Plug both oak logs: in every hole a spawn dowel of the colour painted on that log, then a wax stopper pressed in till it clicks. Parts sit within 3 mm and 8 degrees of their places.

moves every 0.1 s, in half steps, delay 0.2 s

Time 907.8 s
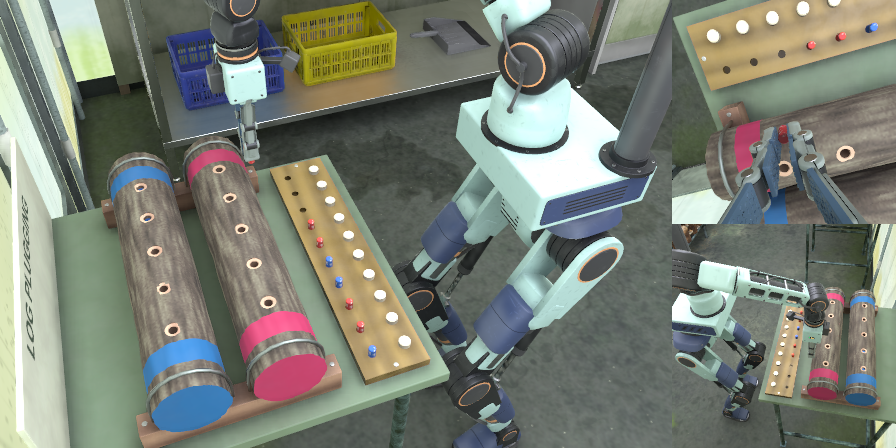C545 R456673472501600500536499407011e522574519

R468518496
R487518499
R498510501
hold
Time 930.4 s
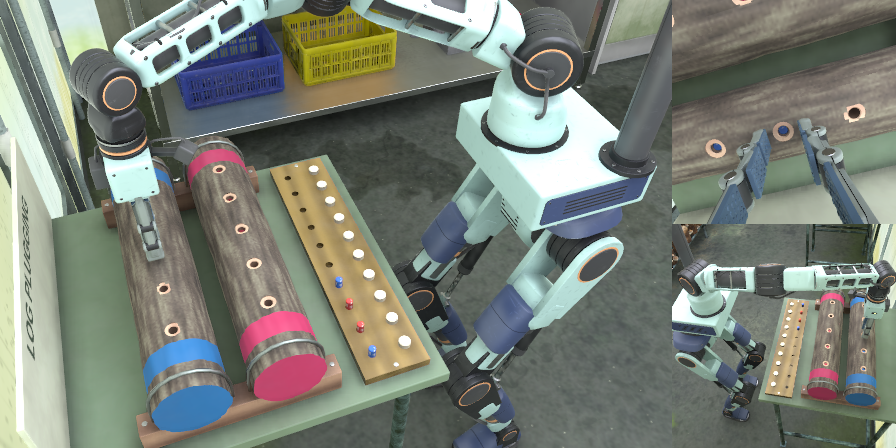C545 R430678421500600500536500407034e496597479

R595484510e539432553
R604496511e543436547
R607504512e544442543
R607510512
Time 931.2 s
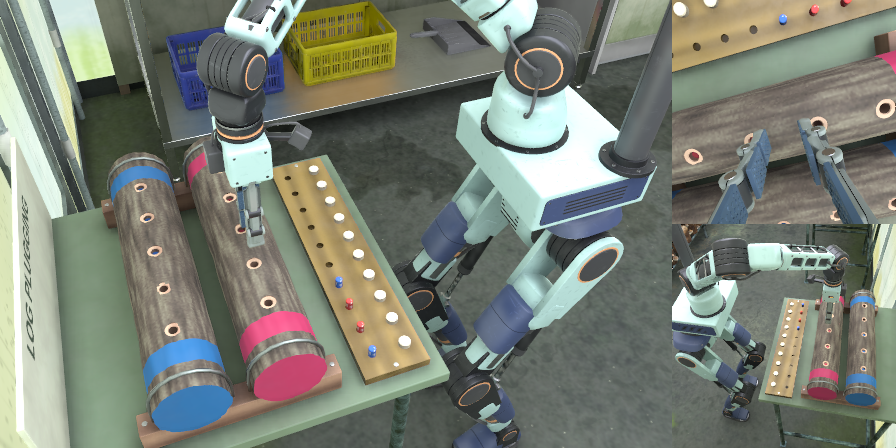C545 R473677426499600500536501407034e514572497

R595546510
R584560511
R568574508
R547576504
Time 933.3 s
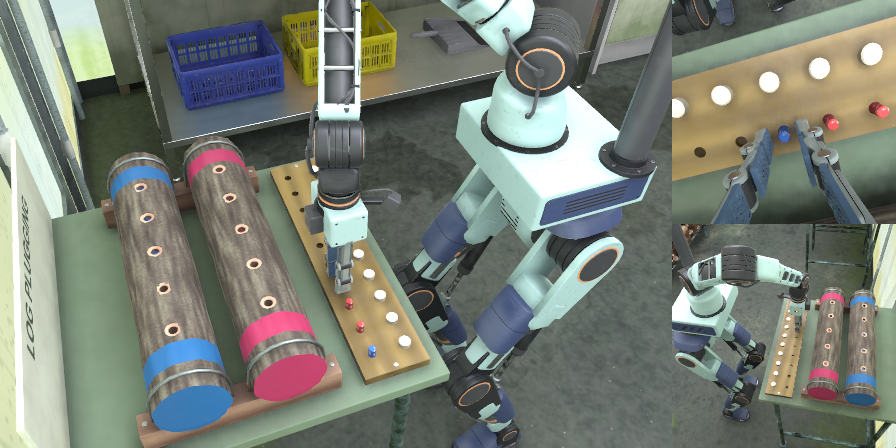C545 R501709430500600500536500407016e507579494

hold
R502500499500500500497
R502500499500500500497
hold
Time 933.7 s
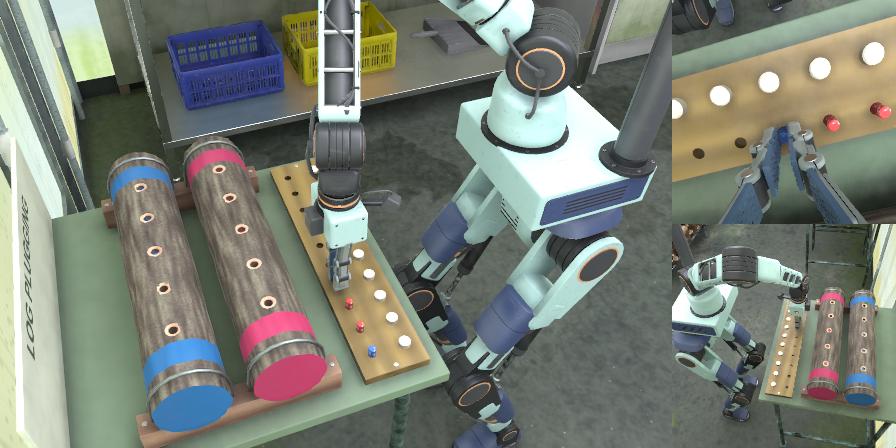C545 R501710430500600500536500407011e507579494

hold
R498486501
R498468501
R497442499
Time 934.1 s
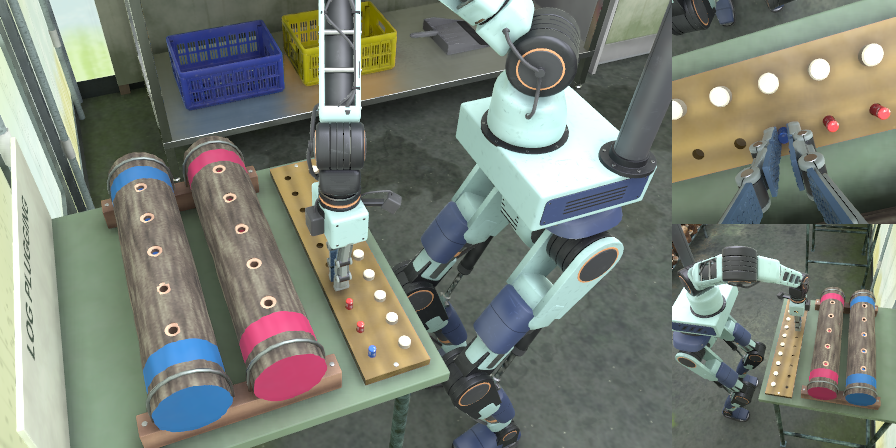C545 R501708429500600500536500407011e508579494

R492420497
R479408491
R463404485
R445412477
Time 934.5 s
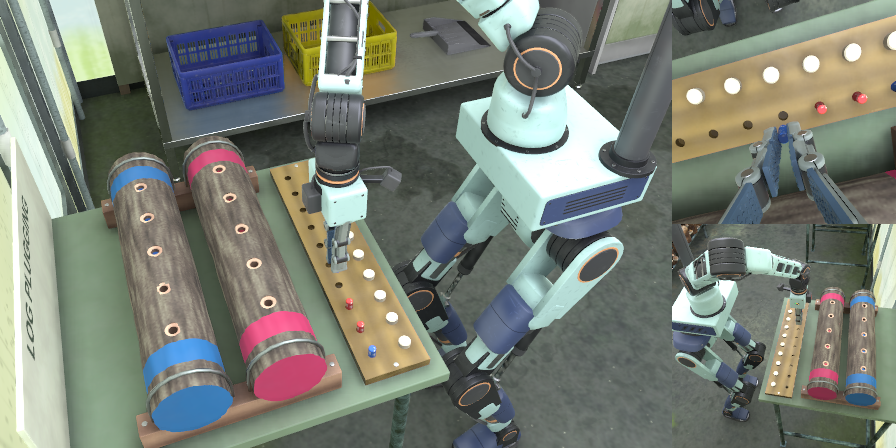C545 R498692429500600500536500407011e515571499

R429424471
R416442463
R406456461
R399470460
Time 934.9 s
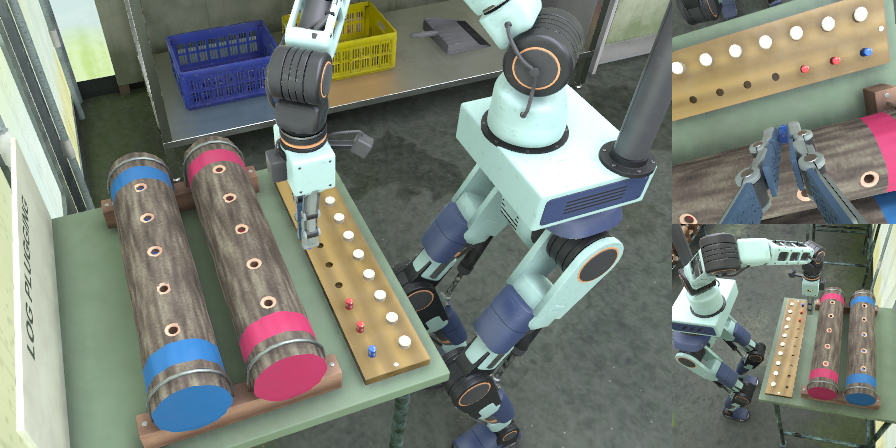C545 R484675423501600500536500407011e515571498

R398480458
R398488458
R396496458
R396504458
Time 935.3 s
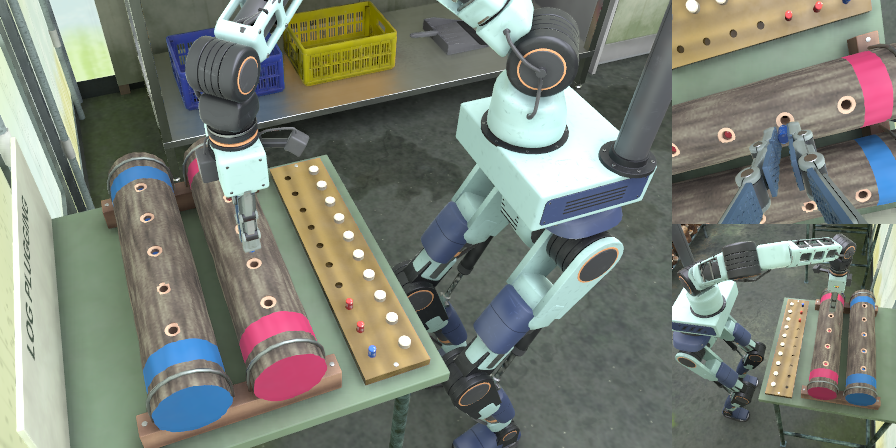C545 R462670414502600500536500407011e505581487

R401510459
R416516465
R433522474
R456524483
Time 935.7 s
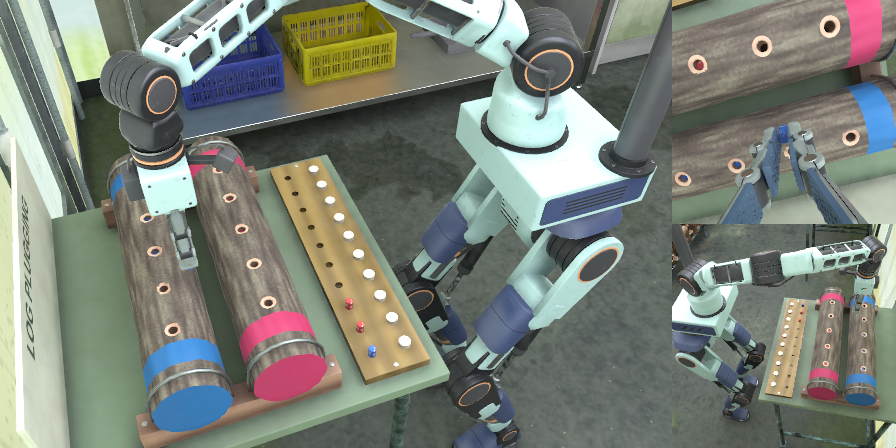C545 R441672405502600500536500407011e498594472

R477522492
R491512499
hold
hold
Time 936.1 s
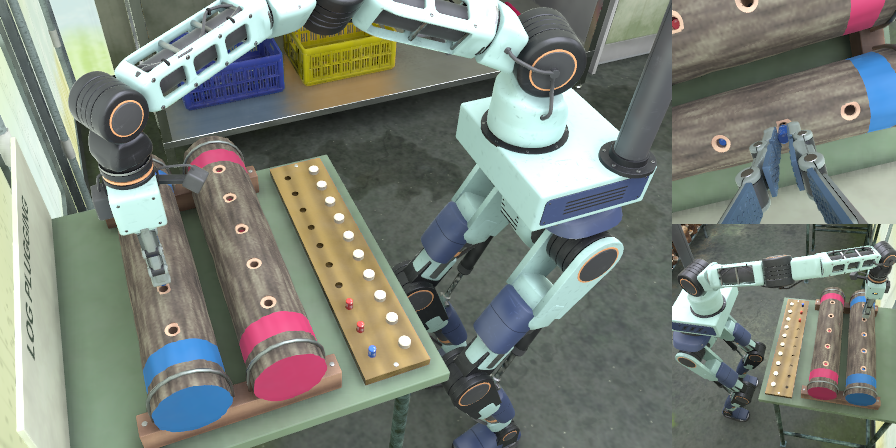C545 R435676403500600500536500407011e496600466

hold
R499504498
R499510498
R499514498
R500516500
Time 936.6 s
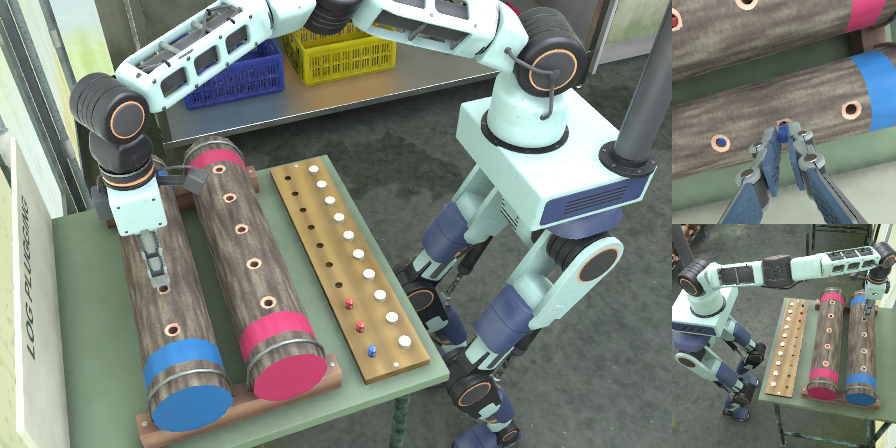C545 R435677403500600500536500407011e496601466

R500518500
R501518502
R500512500
hold
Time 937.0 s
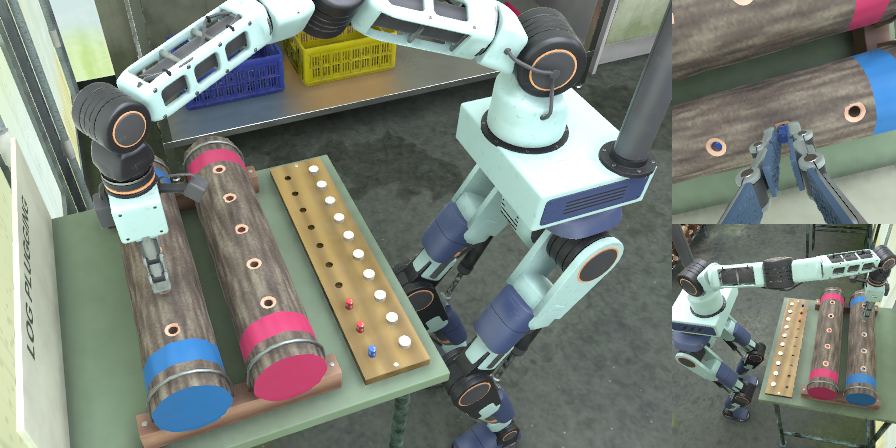C545 R435680403500600500536500407011e495602466

hold
hold
R502500499500500500510
hold
hold
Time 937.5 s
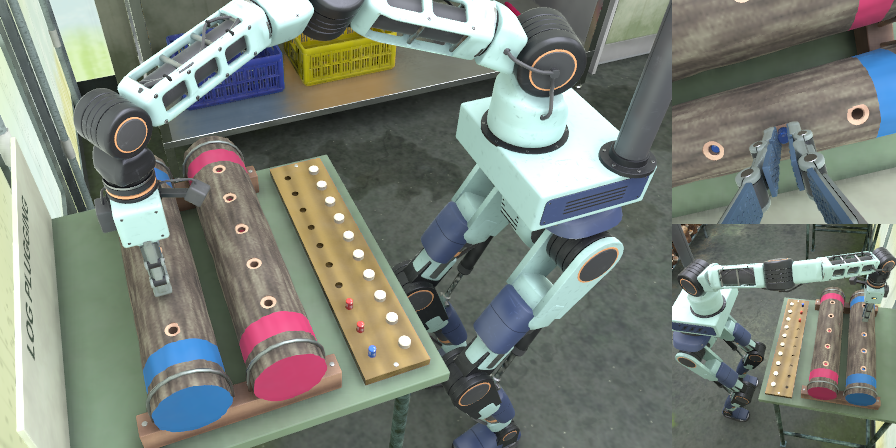C545 R435681403500600500536500407011e495602466

hold
R500492500500500500513
R503480501
R519470505
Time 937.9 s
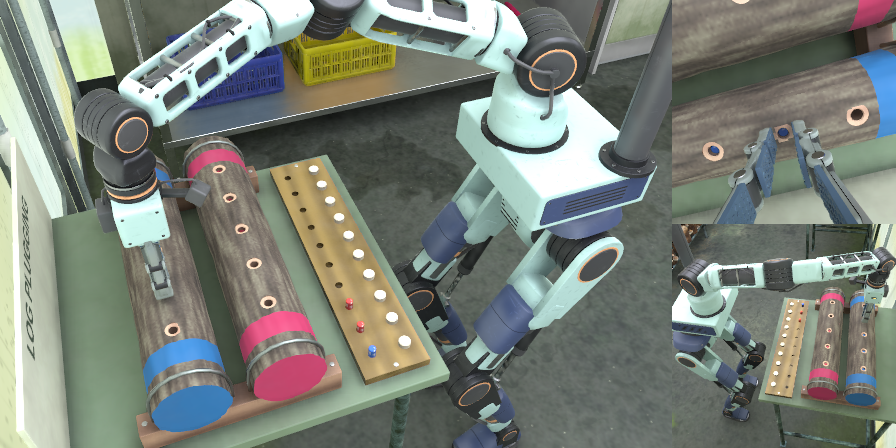C545 R435681403500600500536500407023e495602466

R548466511
R574470517
R593484520
R600496522
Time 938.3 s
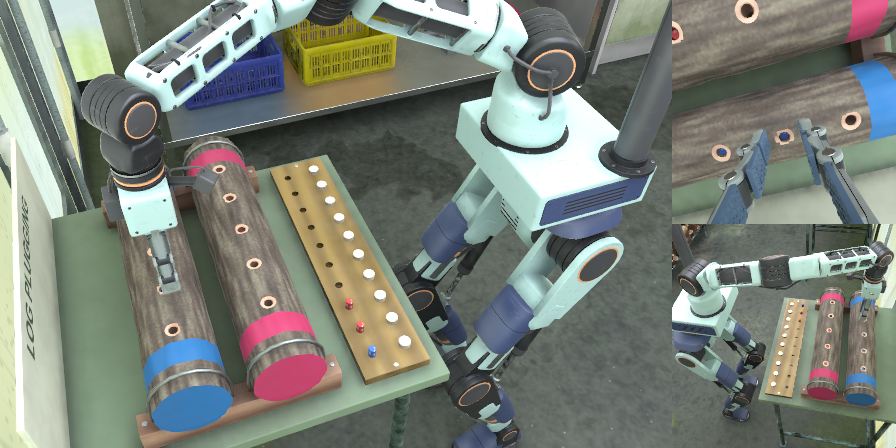C545 R442675404500600500536500407034e498593474

R604504522
R604510522
R604514522
R602520521
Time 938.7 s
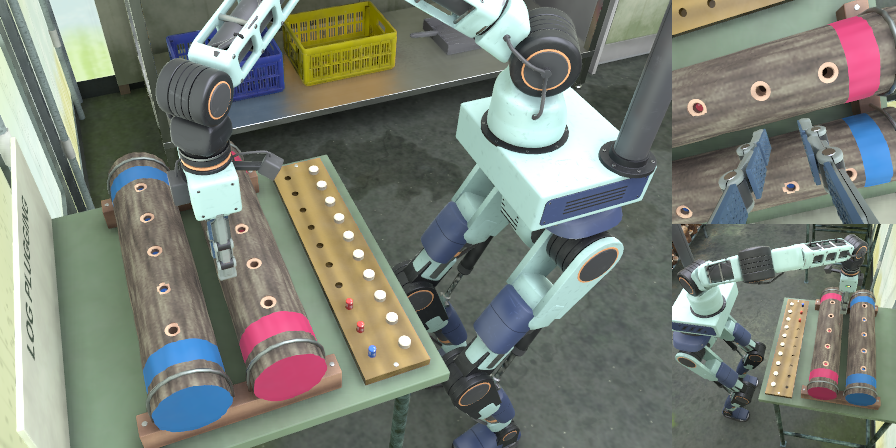C545 R464674409499600500536501407034e505581486

R602526521
R597536520
R590546519
R580560517
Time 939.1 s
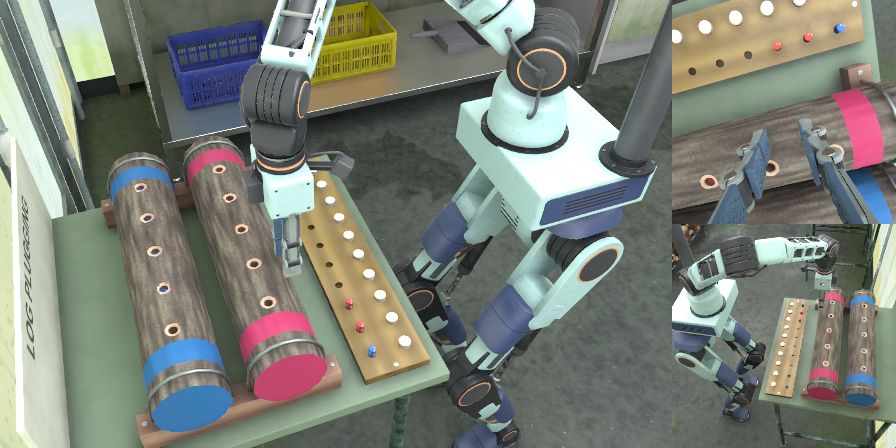C545 R487679414499600500536500407034e512573491

R564574514
R544578508
R525572503
R510556502
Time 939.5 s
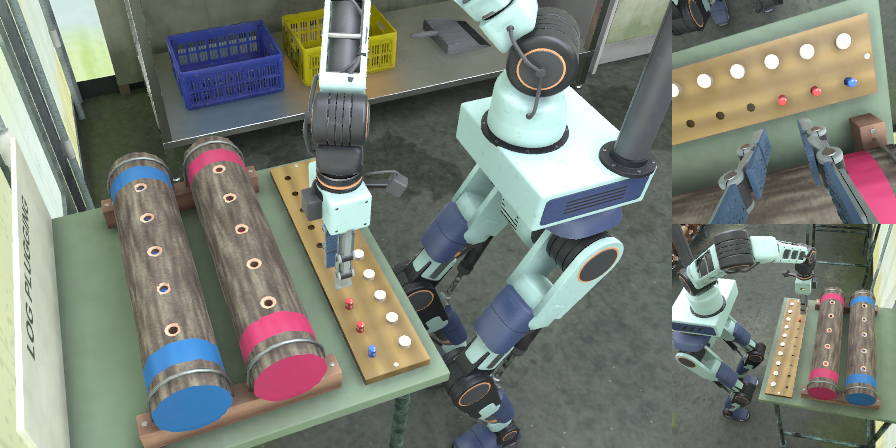C545 R503693417500600500536500407034e511574489

R503538503
R501520502
hold
hold
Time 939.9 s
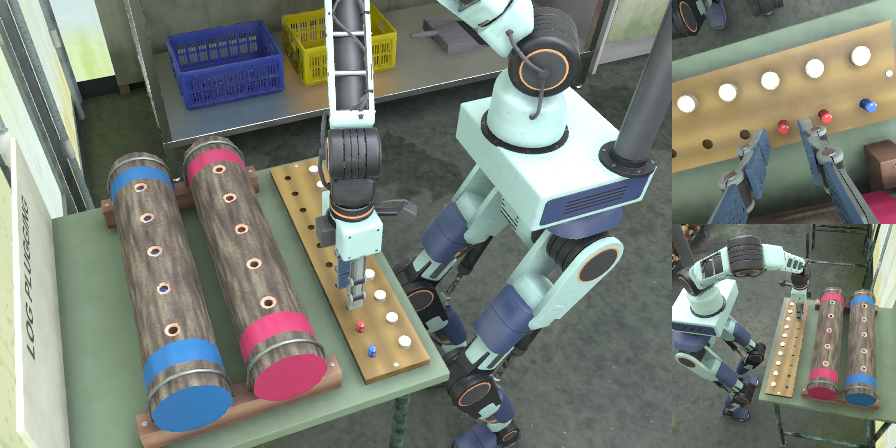C545 R505704418500600500536500407034e507578486

hold
R500508500
R500518500e487518501
R499518498e484524504
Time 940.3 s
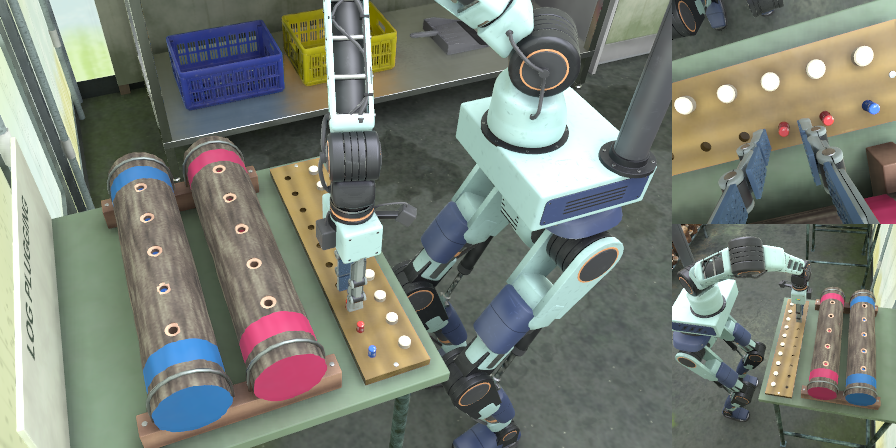C545 R505705418500600500536500407034e507578485

R499512498500500500474e487520505
R500510500e491514504
R500512500
hold
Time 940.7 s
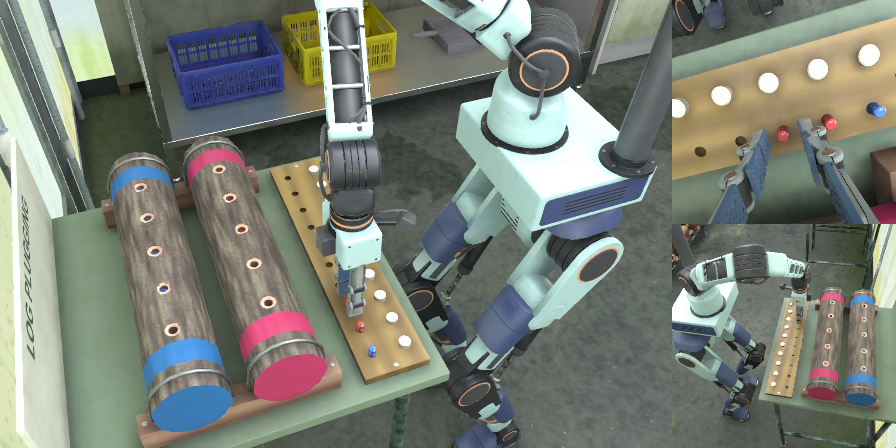C545 R505709418500600500536500407028e504583486

hold
hold
hold
R500500500500500500497
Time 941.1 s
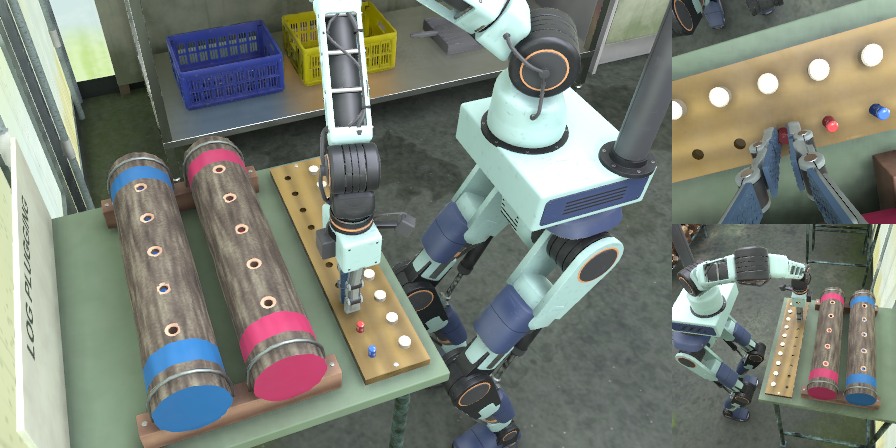C545 R505710418500600500536500407011e504583486

R500500500500500500497
R500500500500500500497
R500500500500500500497
R500494500500500500497
R500484500500500500497
R498466501500500500497
R496444500500500500497
R487426499500500500497
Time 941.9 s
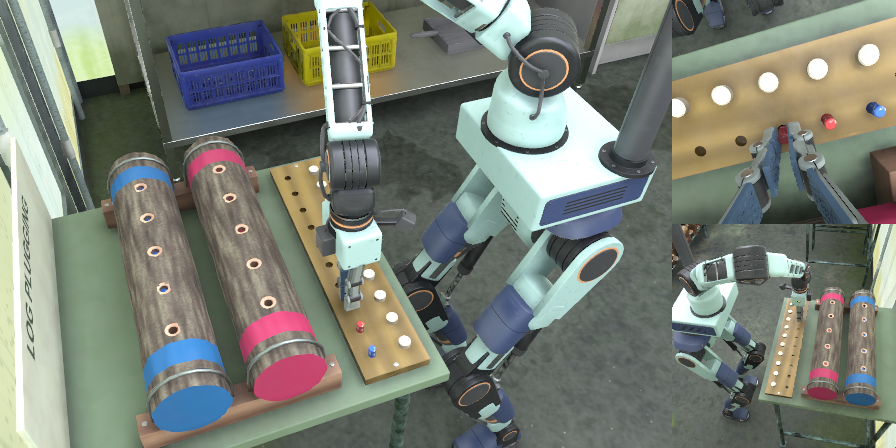C545 R505706418500600500536500407011e505581487

R473416498500500500497
R456416499500500500497
R443422498
R430432494
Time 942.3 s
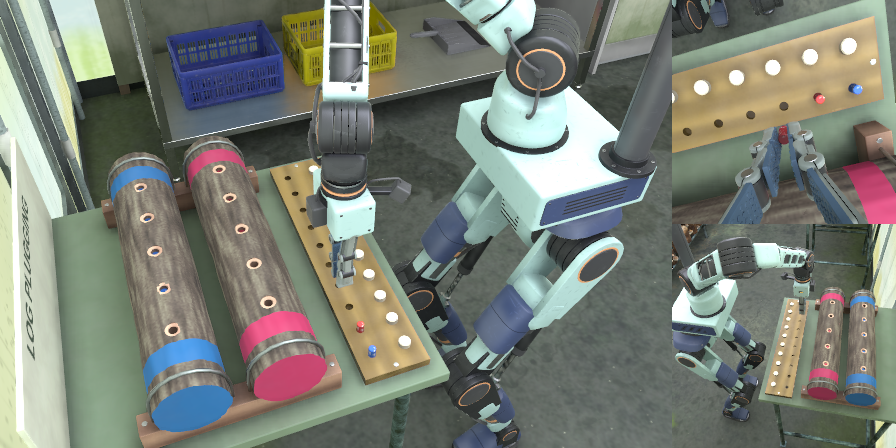C545 R499688418500600500536500407011e511574493

R420442494
R413454495
R415466494
R422482495
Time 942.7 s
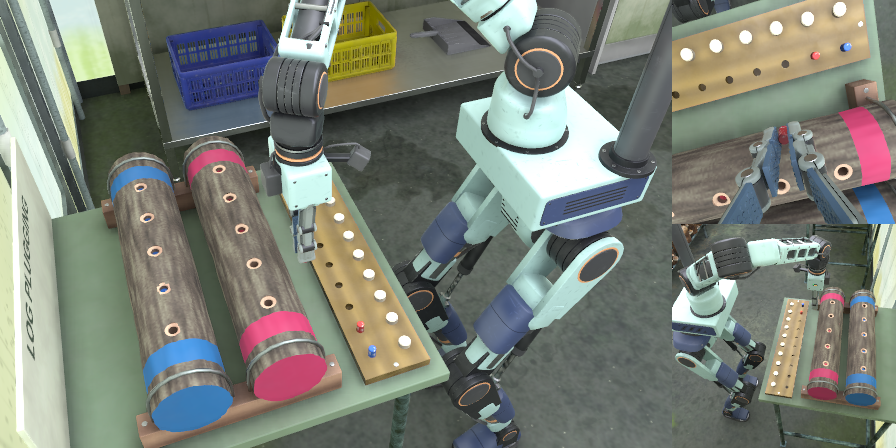C545 R483675416501600500536500407011e511575495

R436502496
R455514497
R478518498
R494514500
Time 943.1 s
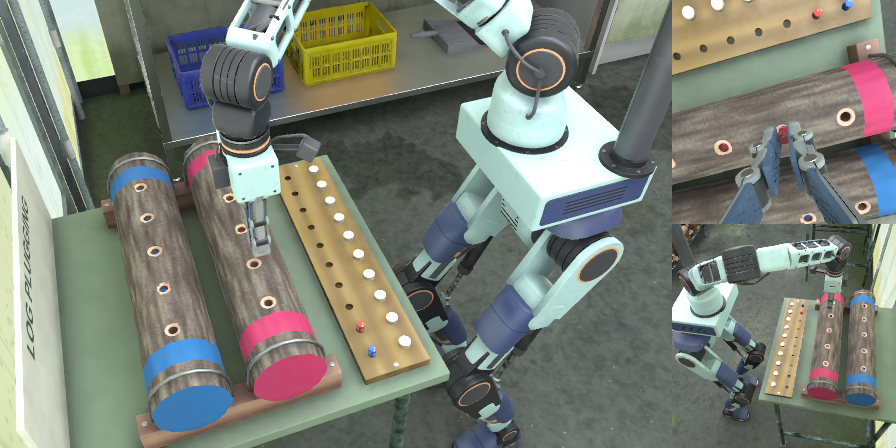C545 R469674415501600500536500407011e506581492

hold
hold
hold
R500506500
R500510500
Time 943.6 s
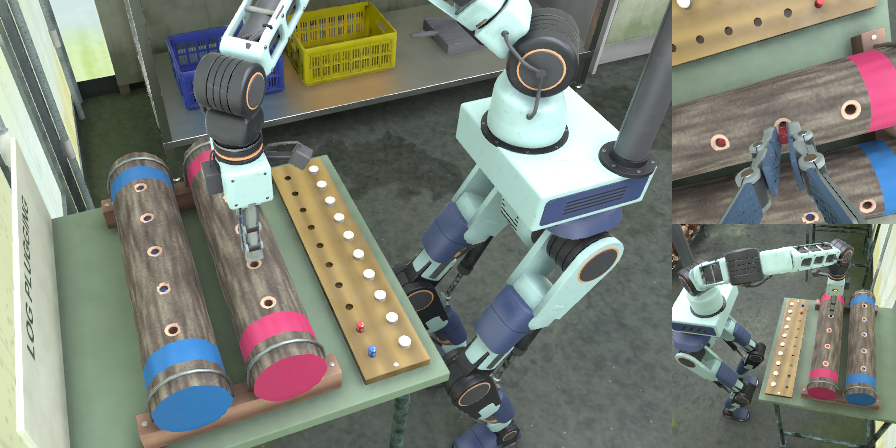C545 R468676415500600500536500407011e505581491

R500514500
R500514500
R500518500
R500518500
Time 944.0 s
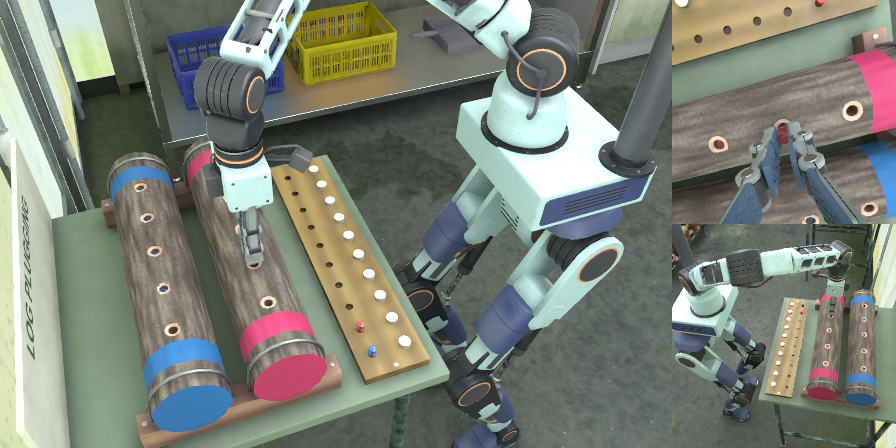C545 R468678415500600500536500407011e505583491

R500514500
hold
R500500500500500500497
R500500500500500500497
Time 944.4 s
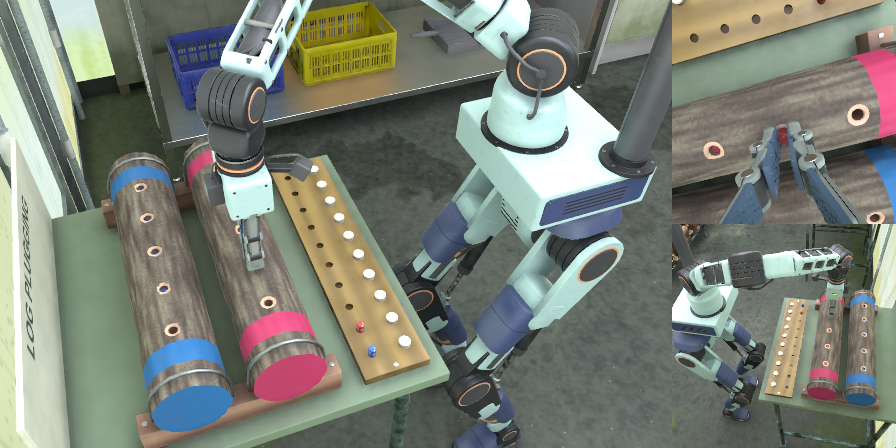C545 R468681415500600500536500407011e504584491

R500500500500500500497
R500498500500500500497
R500500500500500500497
R500500500500500500497
hold
R500500500500500500497
R500500500500500500510
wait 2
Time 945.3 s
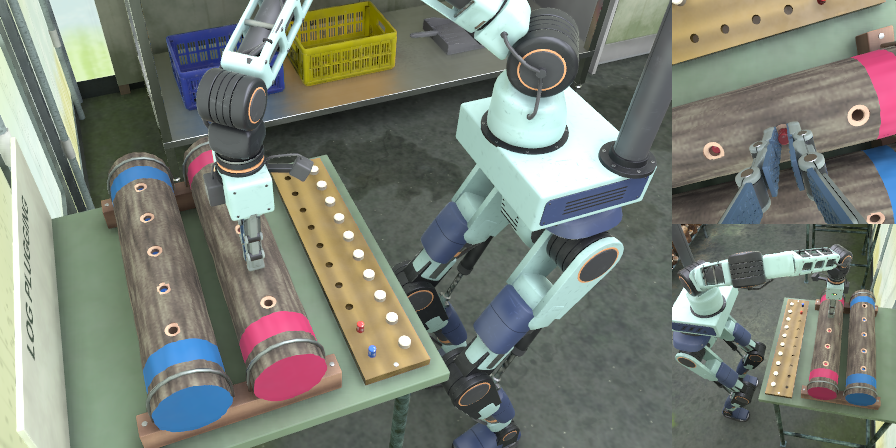C545 R468681415500600500536500407011e504584491

hold
R502492499500500500513
R504480498
R524476495
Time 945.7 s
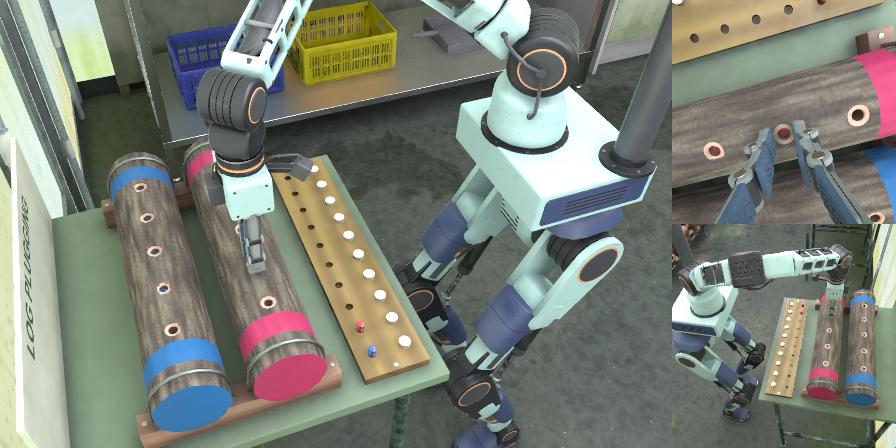C545 R468681415500600500536500407023e504583491

R556480488
R581496482
R595518478
R599536478e507488486
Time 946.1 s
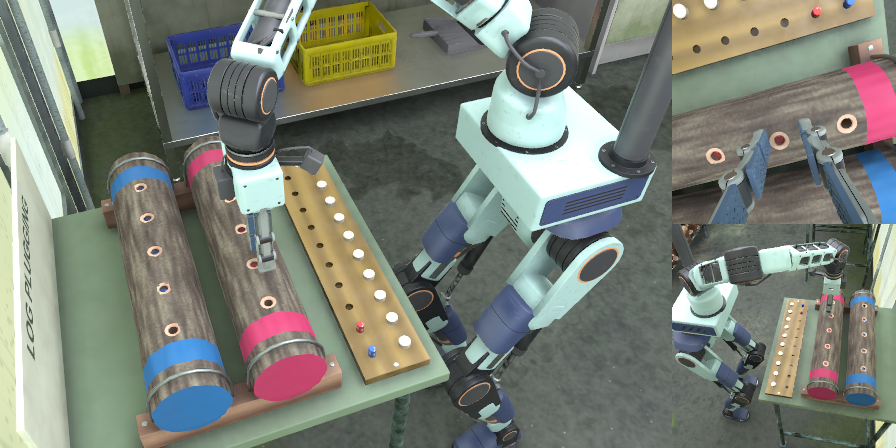C545 R476677413500600500536500407034e508578491

R599546478
R591558480
R579568482
R561572486
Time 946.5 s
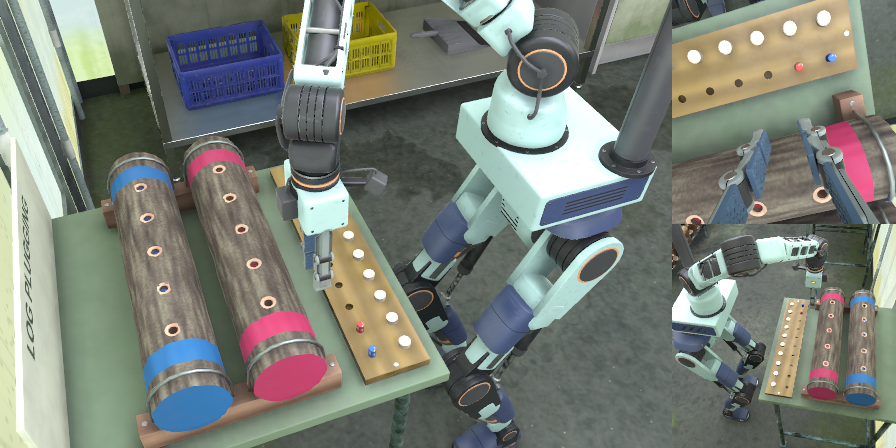C545 R498685409499600500536501407034e509576486

R537570491
R518558497
R506540500
R502522499
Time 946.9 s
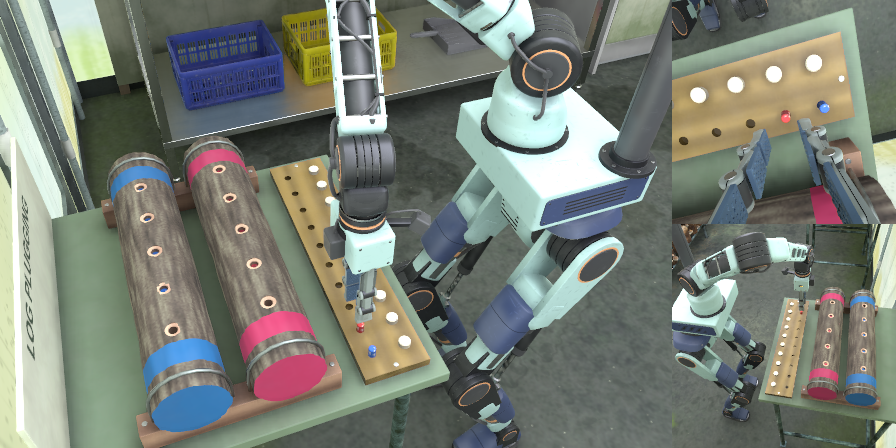C545 R509701406500600501536501407034e505580478

R500508500
hold
hold
R498508501e491512504
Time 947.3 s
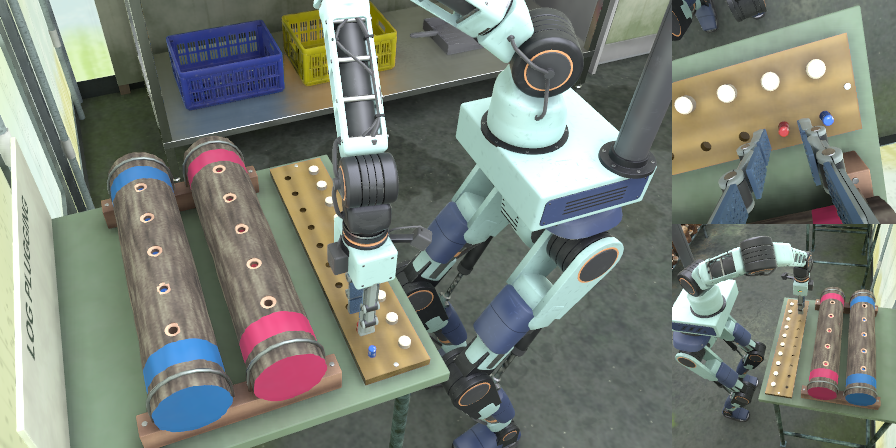C545 R510705406500600501536500407034e504582477

R498516501e485522506
R498518501e485524506
R500512500500500500474e487520505
R500510500e492514501
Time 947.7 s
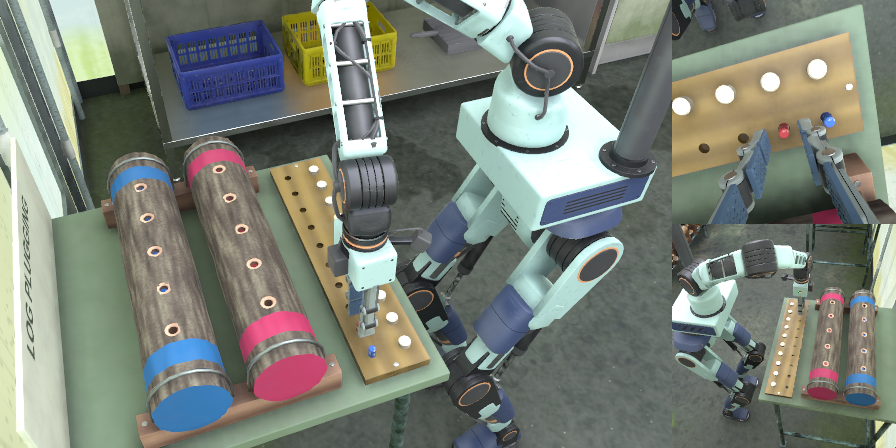C545 R510707406500600500536500407034e502586477

R500512500e495508498
Re497504499
R500502500
hold
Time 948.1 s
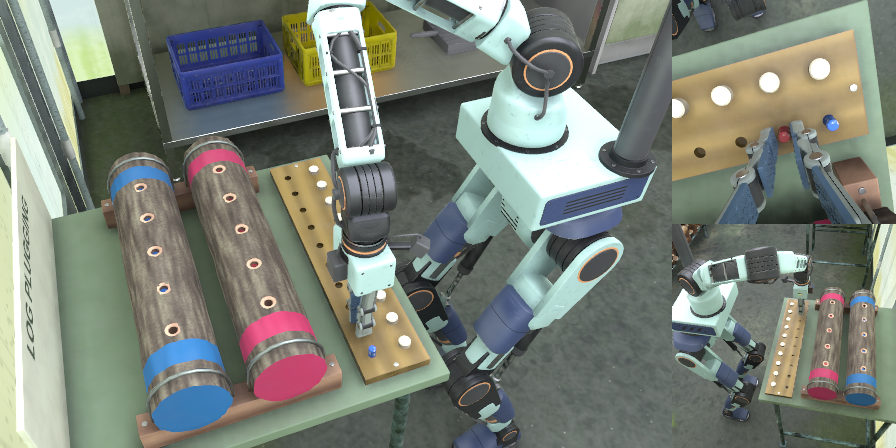C545 R510709406500600500536500407011e501588477

R500502500500500500497
R500502500500500500497
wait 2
R500488500
R499470498
R495442498
